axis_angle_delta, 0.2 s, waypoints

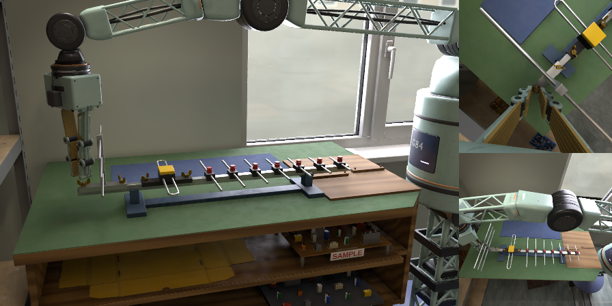R 1146 2 922, 0 0 -100, -62 79 0, 22. Base. Camera 1039 1135 1293, -23 -93 -29, -97 24 0

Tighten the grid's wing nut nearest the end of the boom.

position: 0.1 0.0 -0.1; rotation: 0.00 0.00 1.00 21.5
base: 0.0 0.0 0.0
